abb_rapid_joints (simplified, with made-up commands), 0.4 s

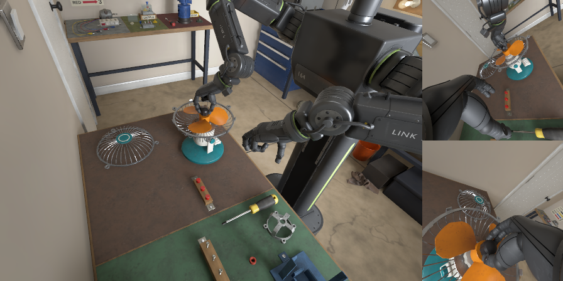R joints 120 25 -132 125 73 -80 145, 449 -147 191, 0 2 -100, 68 -73 -1, 20, tips 11 23 104, 20 56 105, 5 55 105, -9 36 47, -18 36 43. L joints 119 63 -119 126 99 -43 -1, 431 150 258, 0 0 -100, -50 87 0, 66, tips 13 0 105, 20 -78 106, 5 -78 105, -8 -34 56, -18 -33 50. Torso joints 735. Base. Camera 740 428 651, -36 -64 -68, -89 44 6
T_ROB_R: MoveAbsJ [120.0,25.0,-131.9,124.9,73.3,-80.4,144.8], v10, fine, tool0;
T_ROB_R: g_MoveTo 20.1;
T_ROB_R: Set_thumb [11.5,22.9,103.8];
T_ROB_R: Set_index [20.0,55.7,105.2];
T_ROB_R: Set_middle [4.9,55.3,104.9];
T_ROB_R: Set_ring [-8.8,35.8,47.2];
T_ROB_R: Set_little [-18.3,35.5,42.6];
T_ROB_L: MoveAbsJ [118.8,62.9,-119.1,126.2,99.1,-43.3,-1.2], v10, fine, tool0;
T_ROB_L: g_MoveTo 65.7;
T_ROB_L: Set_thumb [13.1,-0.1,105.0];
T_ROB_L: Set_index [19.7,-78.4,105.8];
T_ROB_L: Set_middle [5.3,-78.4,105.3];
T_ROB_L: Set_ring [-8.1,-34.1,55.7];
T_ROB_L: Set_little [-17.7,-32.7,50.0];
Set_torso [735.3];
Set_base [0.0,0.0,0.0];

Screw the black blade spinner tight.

T_ROB_R: MoveAbsJ [122.7,12.9,-136.7,111.8,99.2,-81.3,162.6], v150, fine, tool0;
T_ROB_R: g_MoveTo 20.6;
T_ROB_R: Set_thumb [11.6,21.7,103.9];
T_ROB_R: Set_index [20.0,56.9,105.3];
T_ROB_R: Set_middle [4.9,56.4,105.0];
T_ROB_R: Set_ring [-9.0,36.0,47.0];
T_ROB_R: Set_little [-18.0,35.5,42.5];
T_ROB_L: MoveAbsJ [118.8,63.0,-119.2,126.2,99.0,-43.2,-1.2], v10, fine, tool0;
T_ROB_L: g_MoveTo 65.8;
T_ROB_L: Set_thumb [13.0,-0.7,105.0];
T_ROB_L: Set_index [19.7,-78.0,105.8];
T_ROB_L: Set_ring [-8.1,-34.1,55.8];
T_ROB_L: Set_little [-17.6,-32.7,50.0];
Set_base [0.0,0.1,0.0];
